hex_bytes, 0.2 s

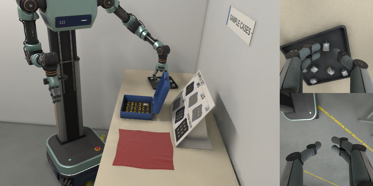R -435 718 1219, 0 100 0, 59 0 -81, 23, tips 0 -21 145, 12 20 147, -12 20 147. L 195 793 1680, 0 100 0, -99 0 17, 29, tips 0 23 146, 12 -22 146, -12 -23 147. Base. Camera 845, 3 47 88, 100 -5 0

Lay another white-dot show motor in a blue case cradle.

800800800800800800D0B8008008008008008008008008008007F1894800800800C51800800800800800800800800800800800800
